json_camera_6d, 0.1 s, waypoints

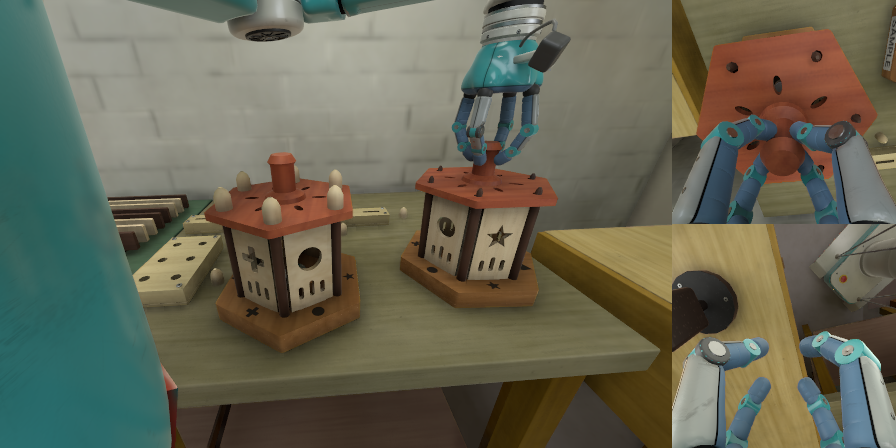R 429 59 -99, 1 91 41, -58 -33 75, 39, tips 0 -26 123, 26 0 123, 0 26 123, -26 0 123. L 205 -95 360, 4 91 42, -78 29 -56, 21, tips 0 16 123, 17 0 123, 0 -19 123, -18 0 122. Base. Head 52 24. Camera 255, -2 -91 -42
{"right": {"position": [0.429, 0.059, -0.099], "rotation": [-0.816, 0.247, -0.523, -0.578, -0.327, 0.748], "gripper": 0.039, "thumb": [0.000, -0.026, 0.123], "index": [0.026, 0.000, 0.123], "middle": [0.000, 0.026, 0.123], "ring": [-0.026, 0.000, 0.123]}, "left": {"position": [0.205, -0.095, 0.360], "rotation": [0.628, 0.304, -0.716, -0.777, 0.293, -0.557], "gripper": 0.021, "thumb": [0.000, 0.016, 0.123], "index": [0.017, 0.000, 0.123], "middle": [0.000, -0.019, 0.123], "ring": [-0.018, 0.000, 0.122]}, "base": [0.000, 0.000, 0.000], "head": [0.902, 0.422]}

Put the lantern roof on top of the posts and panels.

{"right": {"position": [0.430, 0.060, -0.099], "rotation": [-0.816, 0.248, -0.522, -0.578, -0.329, 0.747], "gripper": 0.039, "thumb": [0.000, -0.026, 0.123], "index": [0.026, 0.000, 0.123], "middle": [0.000, 0.026, 0.123], "ring": [-0.025, 0.000, 0.123]}, "left": {"position": [0.205, -0.093, 0.361], "rotation": [0.628, 0.305, -0.716, -0.777, 0.293, -0.557], "gripper": 0.010, "thumb": [0.000, 0.016, 0.124], "index": [0.016, 0.000, 0.123], "middle": [0.000, -0.018, 0.123], "ring": [-0.017, 0.000, 0.122]}, "base": [0.000, 0.000, 0.001], "head": [0.902, 0.422]}
